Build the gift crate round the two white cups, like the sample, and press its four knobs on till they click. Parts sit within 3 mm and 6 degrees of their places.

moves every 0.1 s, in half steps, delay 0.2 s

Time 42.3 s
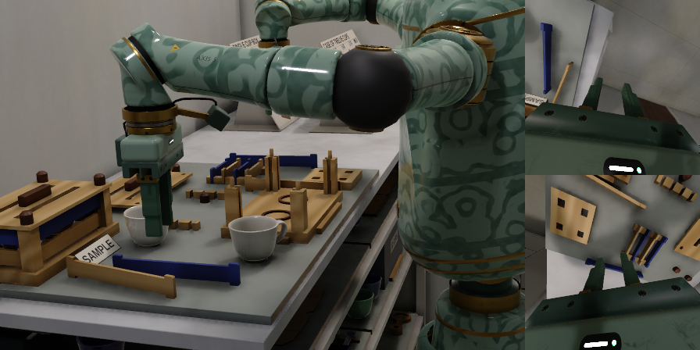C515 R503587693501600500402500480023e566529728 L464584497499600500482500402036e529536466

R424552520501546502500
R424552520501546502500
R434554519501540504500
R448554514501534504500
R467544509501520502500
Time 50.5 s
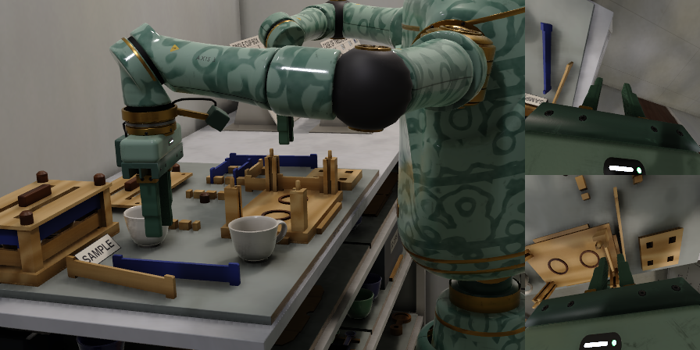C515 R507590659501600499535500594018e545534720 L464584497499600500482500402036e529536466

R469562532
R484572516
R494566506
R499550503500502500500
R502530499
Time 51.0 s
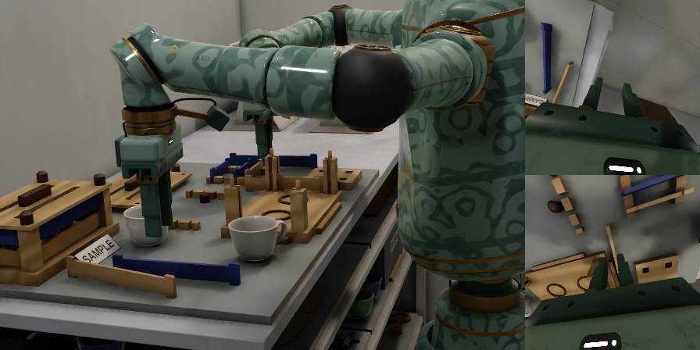C515 R499605667500600499536501593018e546541721 L464584497499600500482500402036e529536466

R502512499
hold
hold
R500510500501500502500
R500524500
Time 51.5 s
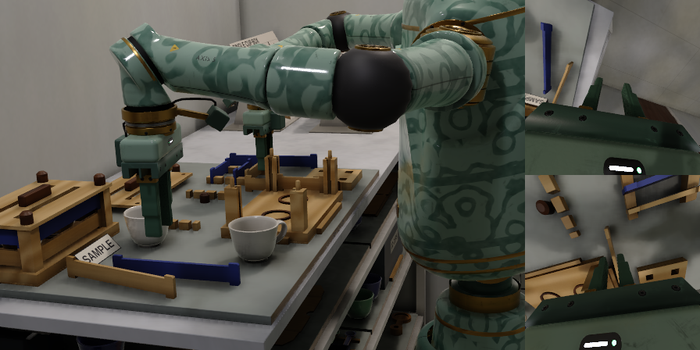C515 R499609667500600499537501593018e546543721 L464584497499600500482500402036e529536466

R502536499
R503540501
R501536502
R502528499e494504496
R502514499e497498499
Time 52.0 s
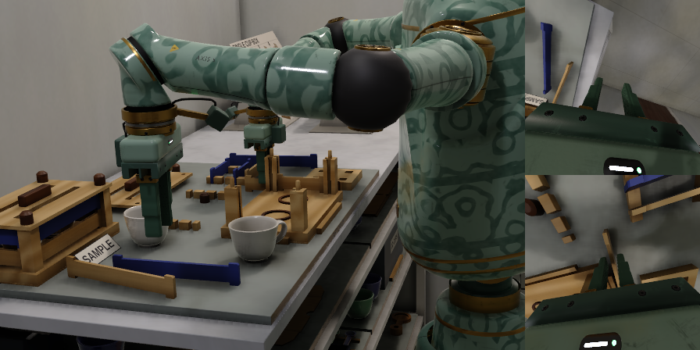C515 R499617667500600499537501593018e545546720 L464584497499600500482500402036e529536466

R500502500501500502482
hold
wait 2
R500496500
R500484500
R501466502
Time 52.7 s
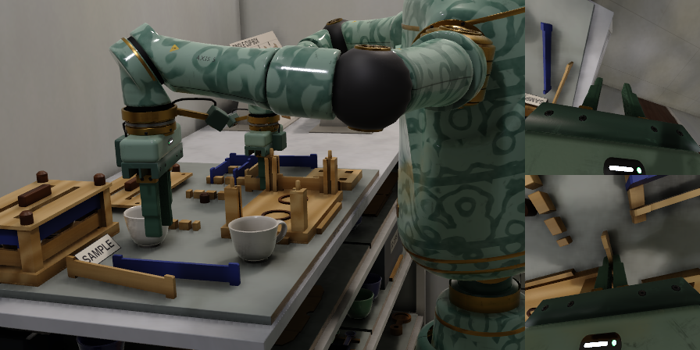C515 R499620667499600500537501593005e545547720 L464584497499600500482500402036e529536466

R503442501
R502424499
R501414497499498498500
R501412491499494498500
R508422474499482498500
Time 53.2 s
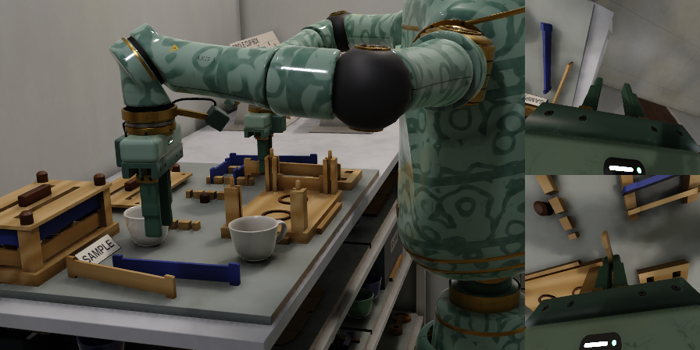C515 R499608667499600500537501593005e546542721 L464584497499600500482500402036e529536466

R513430453500466500500
R521446431500452500500
R524466417499442498500
R527484412499438498500
R527494412500436500500
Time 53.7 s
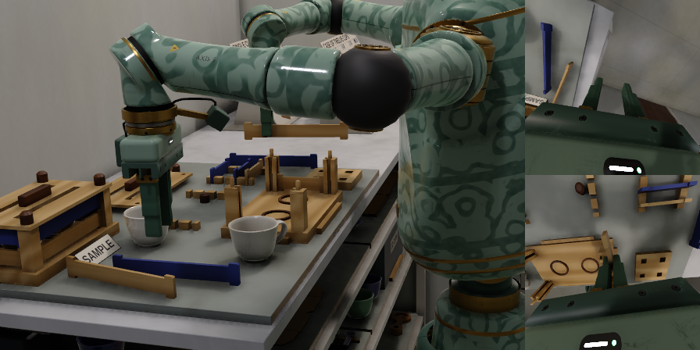C515 R503587655499600500507500600005e539530715 L464584497499600500482500402036e529536466

R527498412498436501500
R526500410497436499500
R528500410499436498500
R528500410498436501500
R528500410498436501500
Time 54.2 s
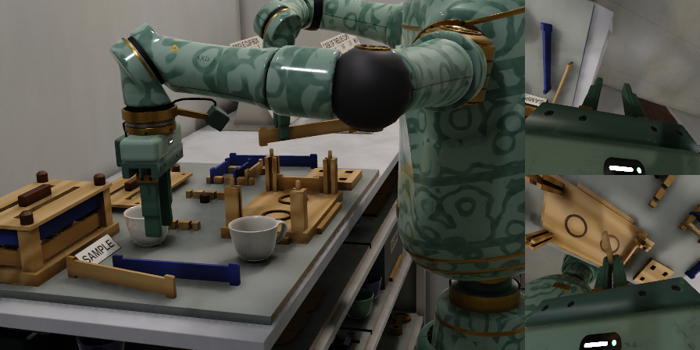C515 R510586631500600500448500585005e523527699 L464584497499600500482500402036e528536466

R527500412498438501500
R524504416498440501500
R522508424499446498500
R516518454499466498500
R507528485
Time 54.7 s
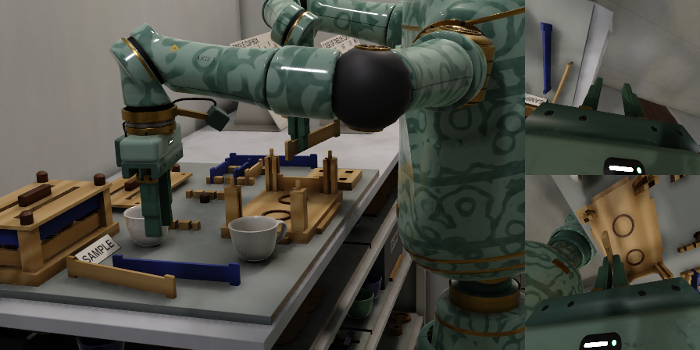C515 R516586609500600500411500546005e514525680 L464584497499600500482500402036e529536466

R500520500498498501500
hold
hold
hold
R503500501
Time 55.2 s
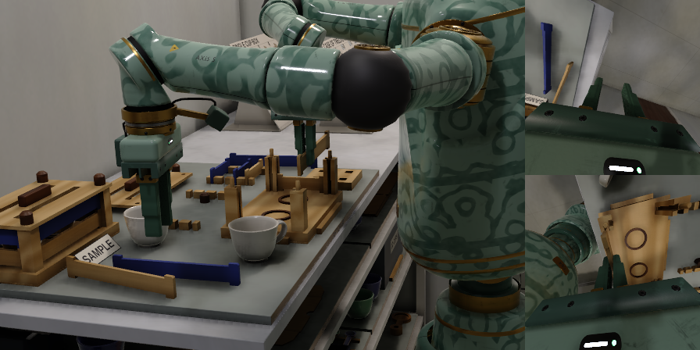C515 R518591603501600499405501531005e511527674 L464584497499600500482500402036e529536466

R503502501498498501500
R501504502
R501506502500502500500
R500516500
R500528500501502502500
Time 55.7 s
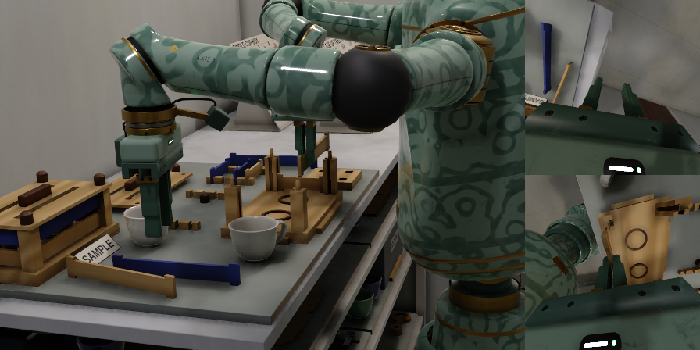C515 R518592603500600498405501530005e511528675 L464584497499600500482500402036e529536466

R500540500
R502546499
R501530502
R501510502
hold
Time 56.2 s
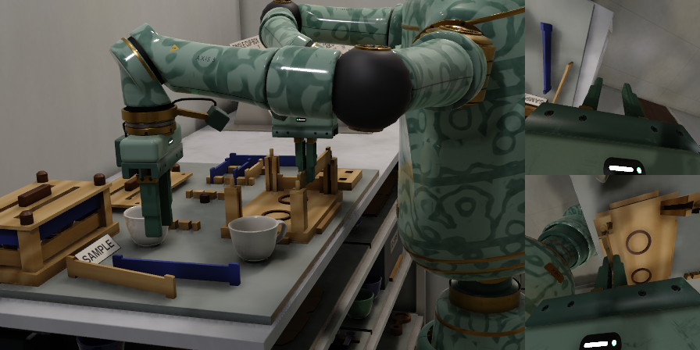C515 R518600603500600499405500532005e511533674 L464584497499600500482500402036e529536466

hold
hold
hold
R502522499
R502546499
R500554500
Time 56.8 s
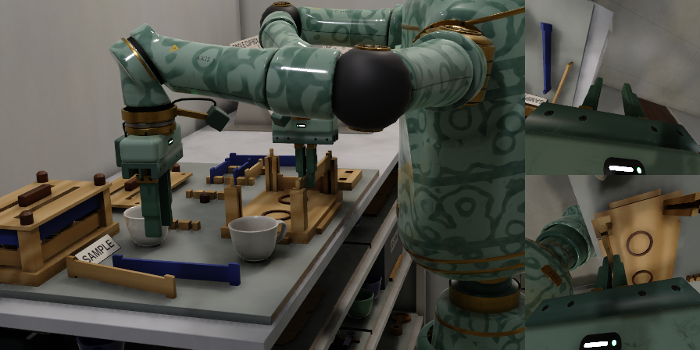C515 R518603603500600499405500532005e510535674 L464584497499600500482500402036e529536466

R500550500
R502536499
R502520499
R500508500
hold
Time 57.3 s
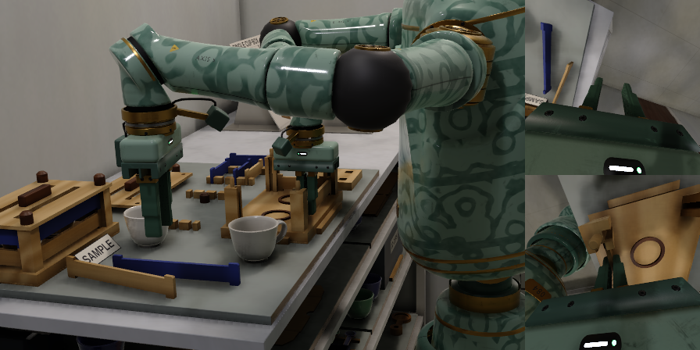C515 R518615603500600499405500532005e510542673 L464584497499600500482500402036e529536466

hold
R500500500
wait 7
R500500500500500500513 L501498502500500500496
L501490508
R500496500 L499486522500502500491
R502484499 L497502547500504500500
R501468504 L496524573500506500496
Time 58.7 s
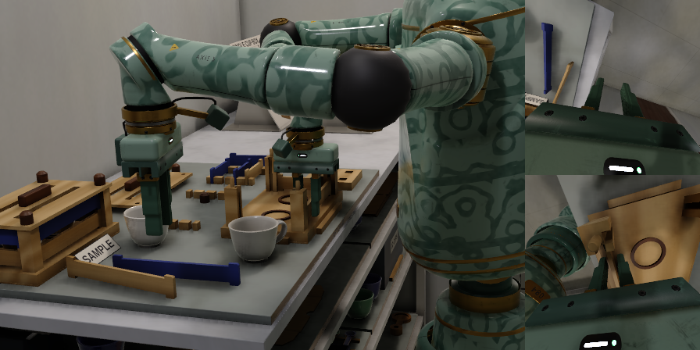C515 R518615603500600499405501532018e510542673 L464583498499600500483500402032e528535466

R500450517 L496538586500506500500
R498440537500500500504 L495540589500506500495
R498448566 L496540592500506500500
R496466592499500498503 L498540592500506500500
R494476604 L496542592500508500500
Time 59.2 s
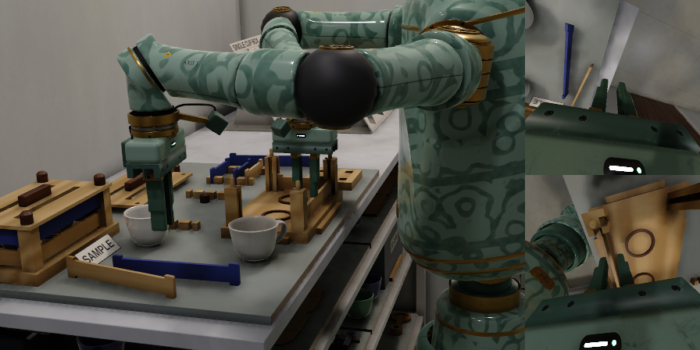C515 R518603609499600499405500532022e513533682 L462590520500600499477499403018e516536475

R492478606502500499504 L495542589503508501500
R494476606 L497544582503506501500
R496476603502500499503 L498544568501504502500
R494476604 L498540543
R494476604 L499530515500502500500
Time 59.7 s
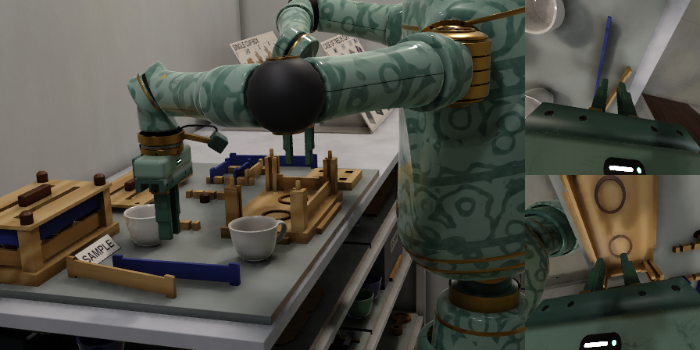C515 R516597634500600498405500532029e528528704 L460601542500600499471499404018e505540486

R494476604 L501516502
R494476606
R495478608
R495478608
R495476601
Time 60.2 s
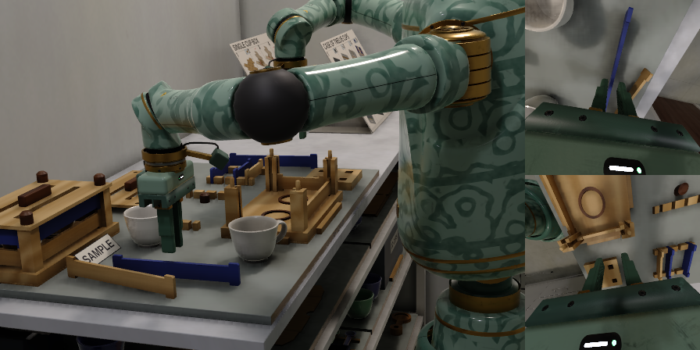C515 R514590665500600498405500532032e558527726 L460608547500600499470499405018e502543490

R495478595
R496484573
R497492547
R499496522
R500498506
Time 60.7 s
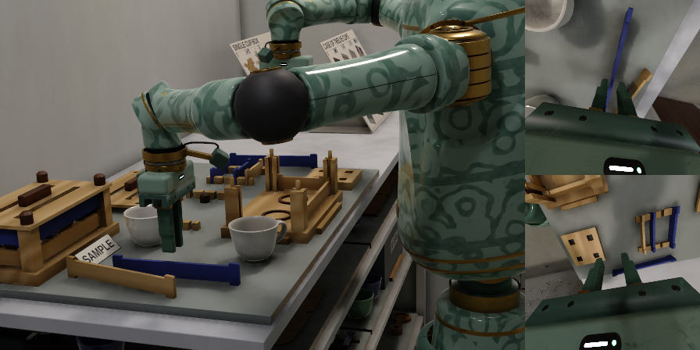C515 R513585689499600498405500532032e573530730 L460608547499600499470499405018e502543490

hold
hold
L500510500
L499524498
L501534497501500502500
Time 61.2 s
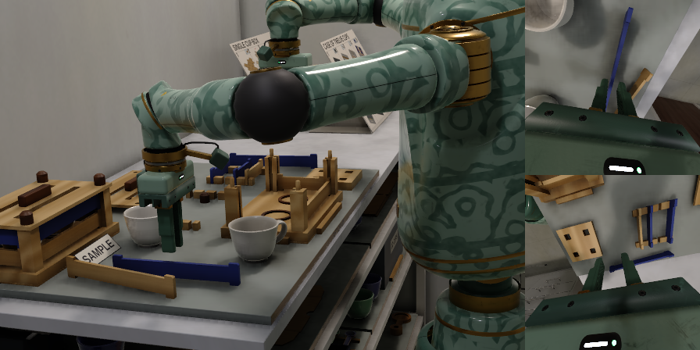C515 R513584690500600499405500532032e573530730 L460609547500600499470499405018e502544490

L502540499
L500536500
L500526500
L502512499
L502504499502500499482
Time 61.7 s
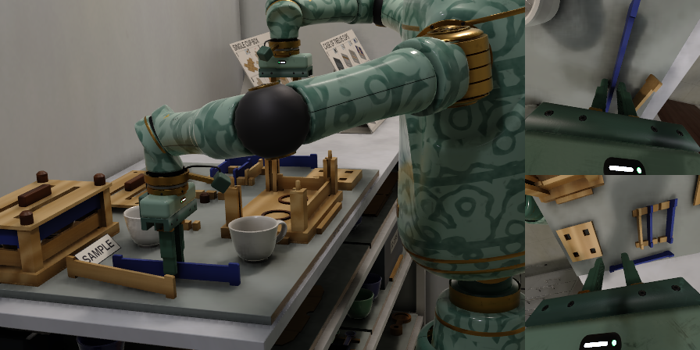C515 R513584690500600499405500532032e573530730 L460618547499600499470499405018e502548491

hold
L500498500
hold
L500496500
L500484500
L503466501
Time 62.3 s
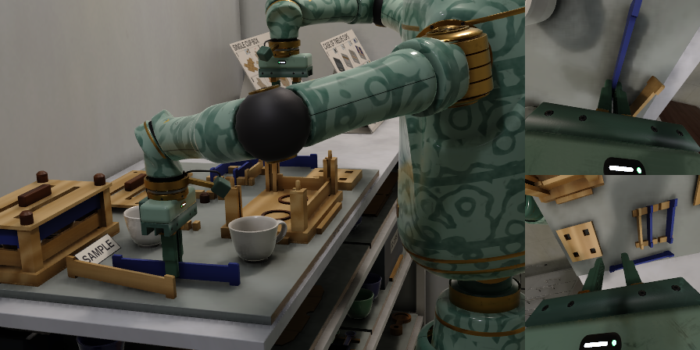C515 R513584690500600499405500532032e573530730 L460619547499600500470500405005e502549491

L506444504500502500500
L508424510498506501500
L518418521498514501500
L528420533500522500500e494452508
L541432545499530498500
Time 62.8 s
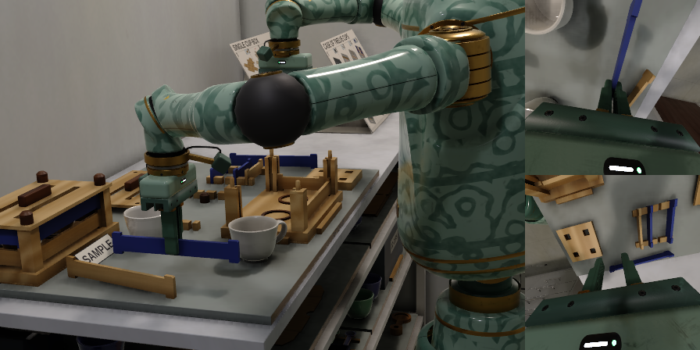C515 R513584690500600499405500532032e573530730 L461605549498600500466499406005e502541490

L551446556499538498500
L559462566500544500500
L566474574500548500500
L569482578502550499500
L569486578501552497500
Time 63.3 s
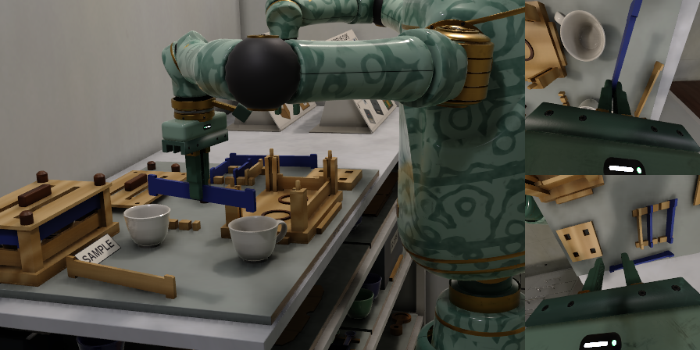C515 R513584690500600499405500532032e573530730 L474590564498600500436498423005e498532498

L571486577502552499500
L571484577502552499500
L571486577500552500500
L569486578500550500500
L569486576502550499500e486504587
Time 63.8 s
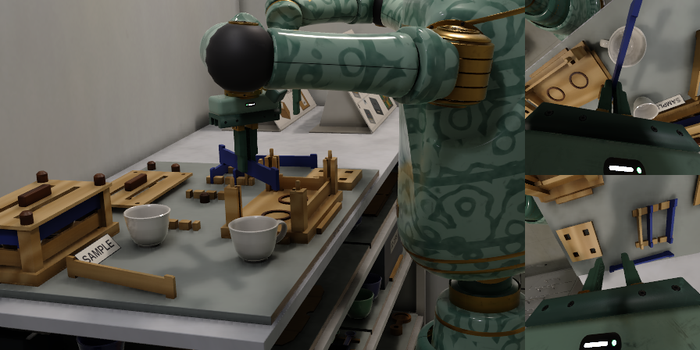C515 R513584690500600499405500532032e573530730 L492586584498600500409499458005e493530512

L569486578502552499500
L567488576502550499500
L566492574502548499500
L560510564502542499500
L547528549502534499500
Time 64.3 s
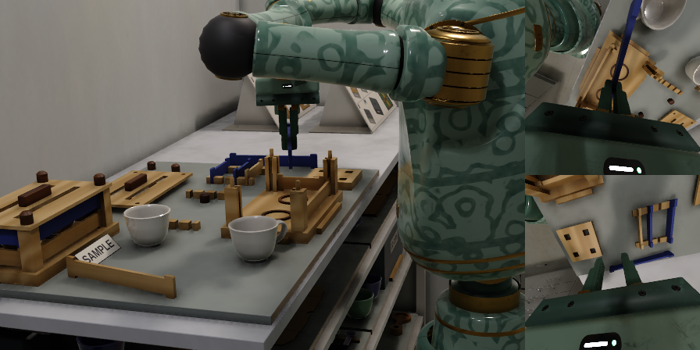C515 R513584690500600499405500532032e573530730 L512583607499600500401498511005e490529542

L525536529502520499500
L508534512e501536515
L503520501e499524503
L501506497500500500500e500508500
hold
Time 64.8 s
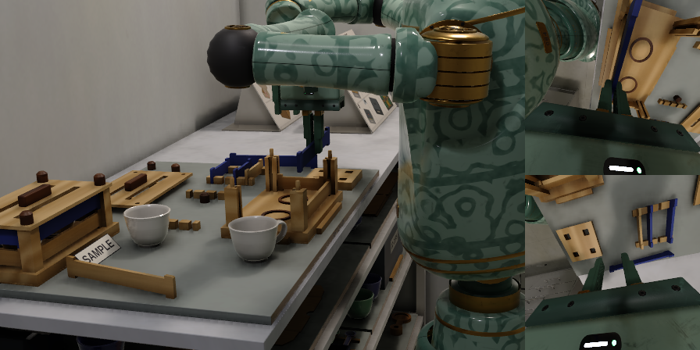C515 R513584690500600499405500532032e573530730 L521590617499600501405499532005e491537551

hold
hold
hold
L499502498498500501500
L501508497
L501514497
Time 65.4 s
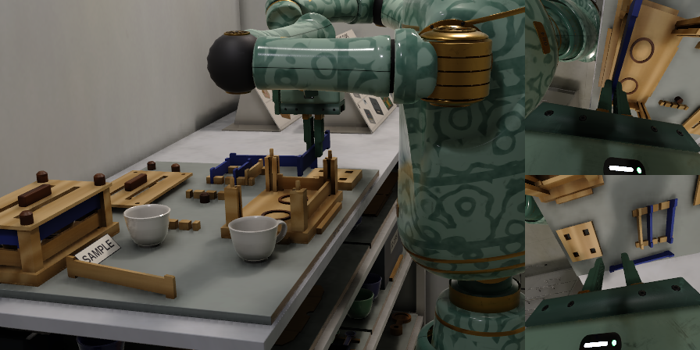C515 R513584690500600499405500532032e573530730 L520591617499600501405499532005e491537551

L502520499
L500532500
L500546500
L502554499
L502550499501500502500e504548499
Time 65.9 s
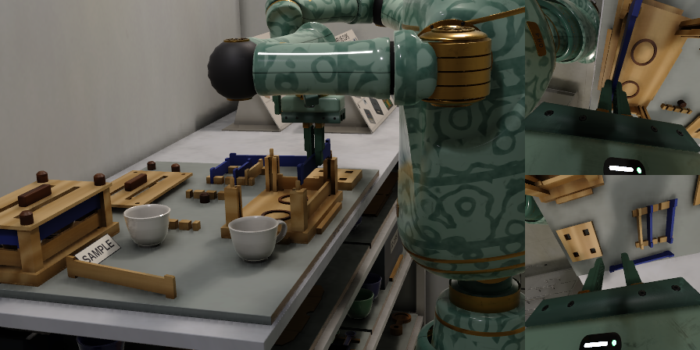C515 R513584690500600499405500532032e573530730 L520598617499600500405499532005e491543551

L500530500e502530499
hold
hold
hold
L500500500
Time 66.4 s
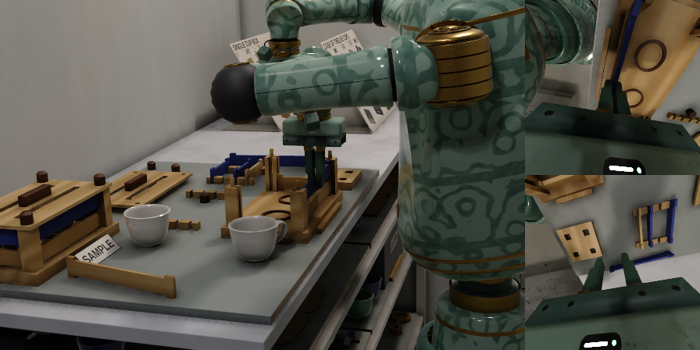C515 R513584690500600499405500532032e573530730 L520606617498600500405498532005e491549551

hold
hold
hold
hold
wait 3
R491494503500500500497 L500500500500500500513
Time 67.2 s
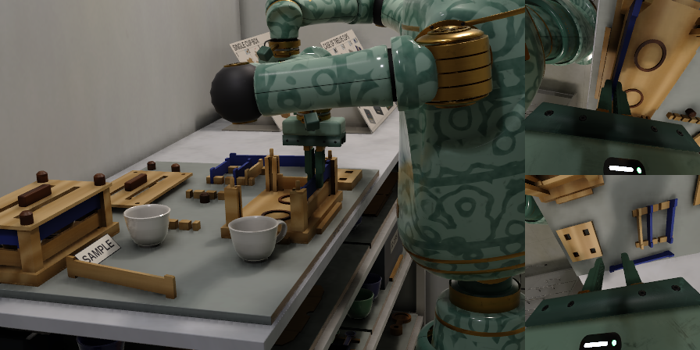C515 R513584690500600499405500532032e573530730 L520606617498600500405498532005e491549551

R479494505 L500496500
R459518510500500500496 L502484499
R440546517500500500493 L501468496
R436564518 L495446487
R439568515501500502496 L491430474499500498504
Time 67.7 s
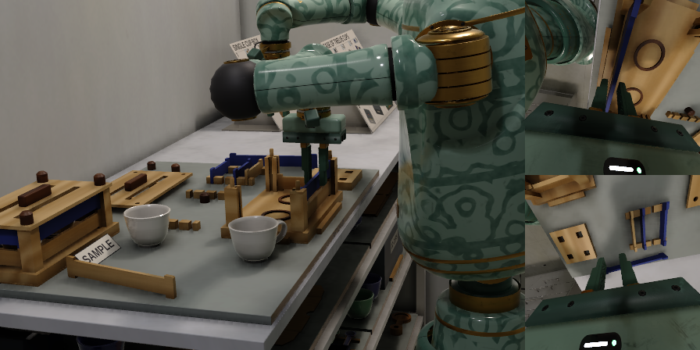C515 R506587692500600499405501532022e569529729 L520604616498600500405498532018e491548551

R453568510 L479444446
R468566507 L468466420500500500503e490482410
R482552504 L463482405e495500394
R494538502 L460490397498500501504e504502384
R500518500 L461492399e514502383
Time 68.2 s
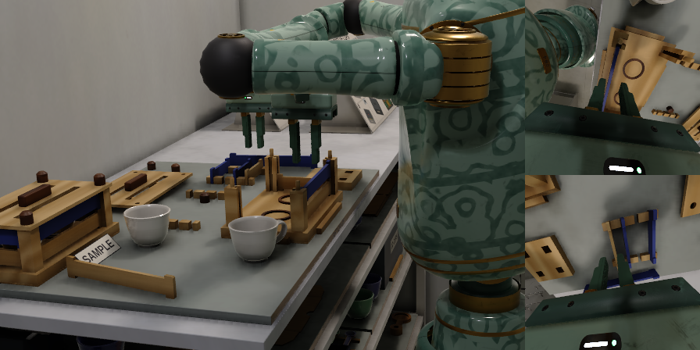C515 R493605695500600499405501532018e557534726 L515590603499600501405499532025e489537539

L461492399498500501503e523504384
L460494397e533506383
L460494397e544508388
L461492399
L461492399
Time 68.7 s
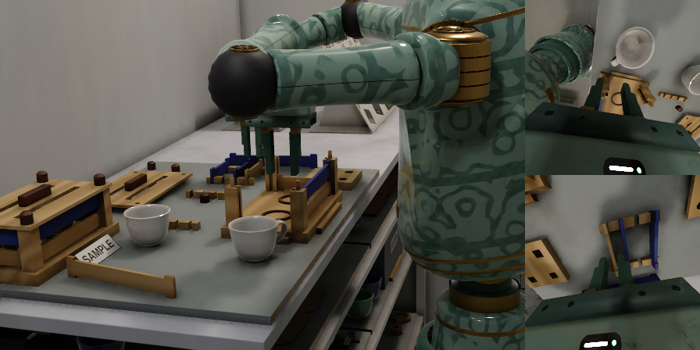C515 R492609696500600499405500532018e556536726 L503588572499600501405499532032e496539500

L460492397
L459494396
L458492396
L458492398
L461492401
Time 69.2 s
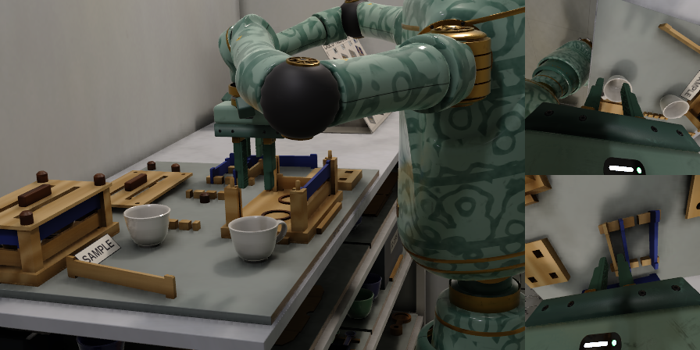C515 R492609696500600499405500532018e556536726 L493586547499600501405499532032e510540480

L463494407
L473496427
L484498453
L492498477
hold
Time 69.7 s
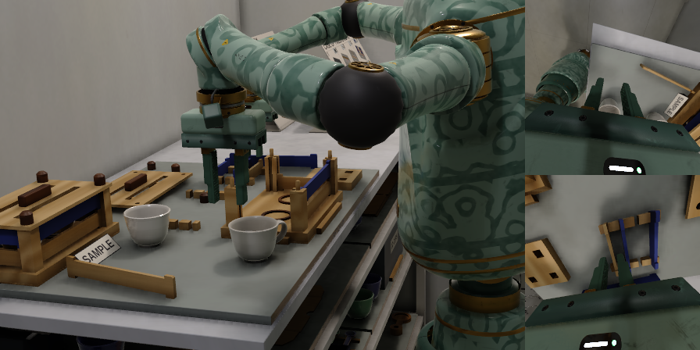C515 R492609695500600499405500532018e556536726 L484584524499600501405499532032e526540467

hold
L500500500
R500502500
R502512499
R502522499
R502534499
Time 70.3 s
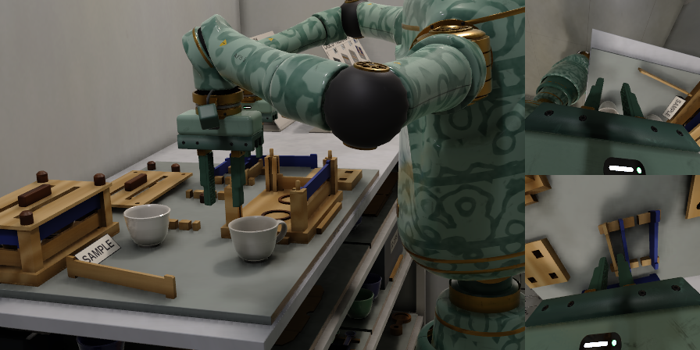C515 R492609696500600499405500532018e555536726 L483584522499600500405499532032e528540466

R500542500
R500538500
R502528499
R502514499
R500502500500500500482
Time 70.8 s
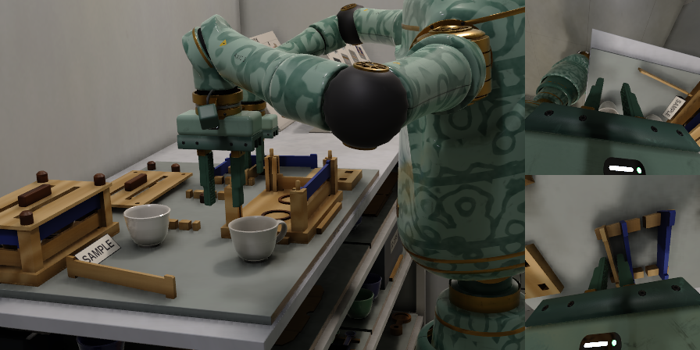C515 R492620695500600499405500532018e554540725 L483584522499600500405499532032e528540466

R500498500
hold
hold
R502496499
R502482499
R500462500
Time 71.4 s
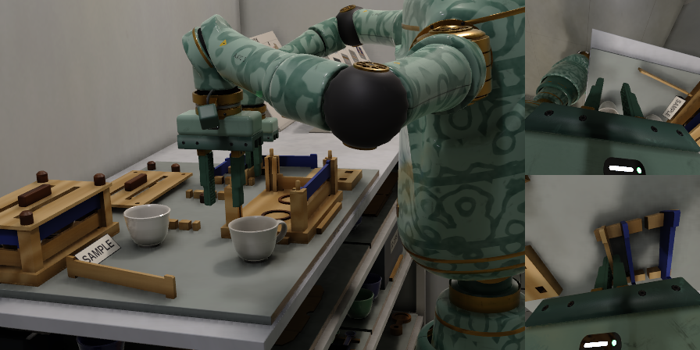C515 R492620695500600499405500532005e553540725 L483584522499600500405499532032e528540466

R500438494500504500500
R502418482500508500500
R503412465502514499500e496458495
R503418448502522499500
R504432427500532500500
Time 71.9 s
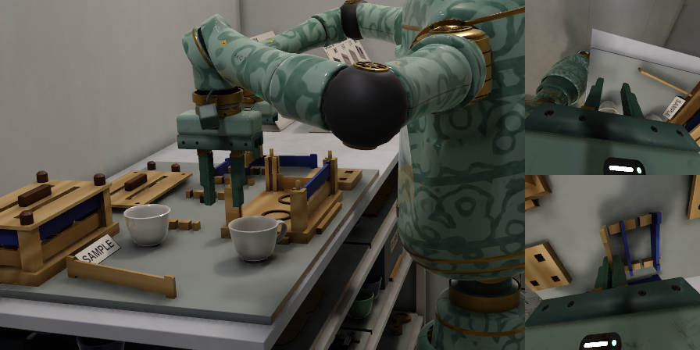C515 R493605693499600499407500536005e555533725 L483584523499600500405499532032e528540466

R506450409498540501500
R507468398500546500500
R509480391499548498500
R508484389498548501500
R507486387498550501500
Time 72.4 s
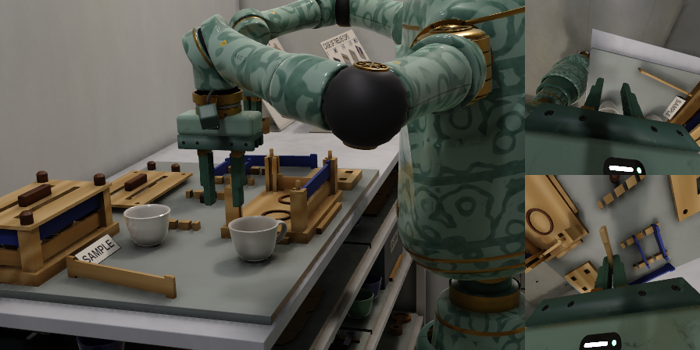C515 R494591673499600500422499563005e547528720 L483584523499600500405499532032e528540466

R508488389498550501500
R508488389498550501500
R506486390498548501500
R508486389500550500500
R508486389500550500500
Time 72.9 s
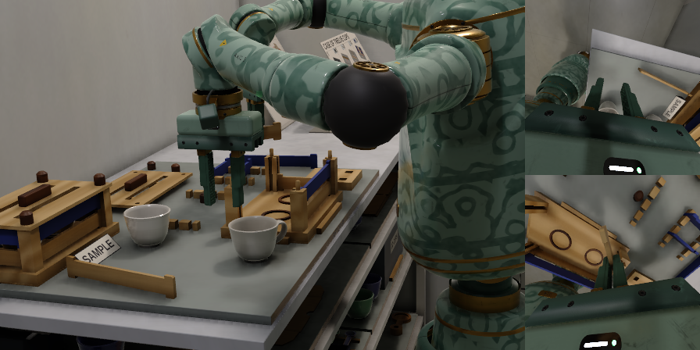C515 R496587639499600500463499593005e525527702 L483584523499600500405499532032e528540466

R508486389498550501500
R509488391498548501500
R509492393501548502500
R507508404499544503500
R507528421498536501500
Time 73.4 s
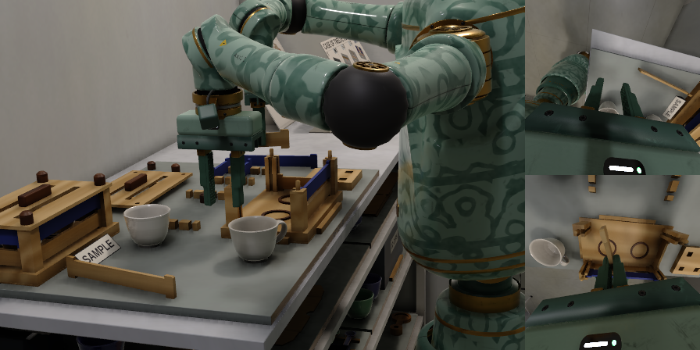C515 R498583612500600501505499600005e514528681 L483584522499600500405499532032e528540466

R503536454498520501500
R501536485498508501500
R500522500
hold
hold
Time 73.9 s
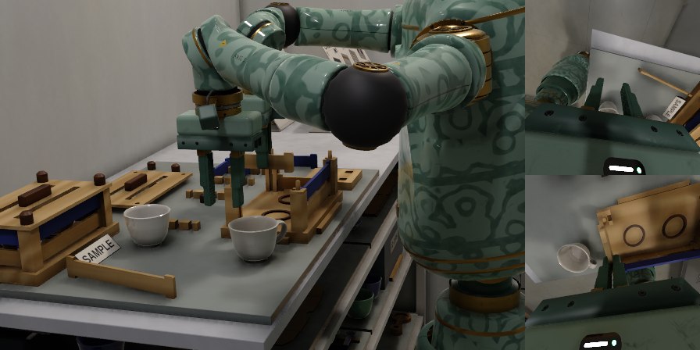C515 R499590595500600501531500595005e509534665 L483584522499600500405499532032e528540466

hold
R500504500
R501510502
R503518501
R502528499
